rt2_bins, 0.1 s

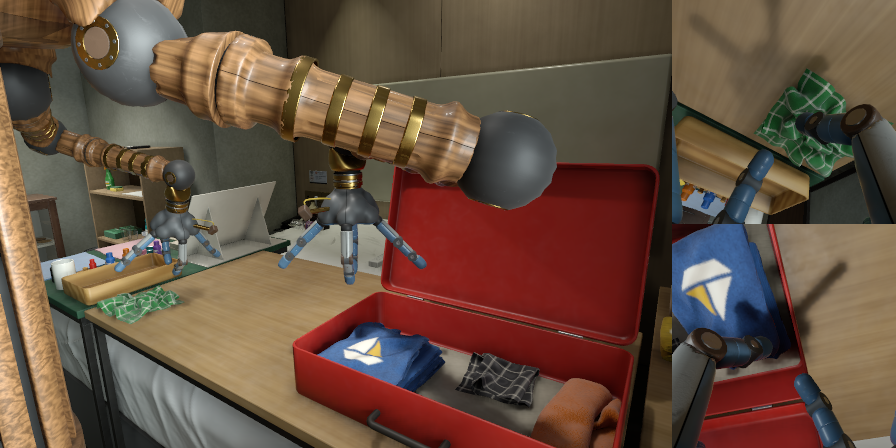R 495 -234 194, 0 -1 -100, 84 54 -1, 40, tips 0 -30 179, 146 0 157, 0 30 179, -146 0 157. L 430 387 114, -2 31 -95, -18 -94 -30, 40, tips 0 30 179, 140 0 163, 0 -30 178, -146 0 157. Base. Camera -184 -768 502, 75 63 -23, 64 -77 -4

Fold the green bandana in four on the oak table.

0 127 142 127 128 127 135 203 128 128 128 128 128 128 128 128 128 128 128 128 127 128 125 134 128 128 203 128 128 128 128 128 128 128 128 128 128 128 128 128 128 128
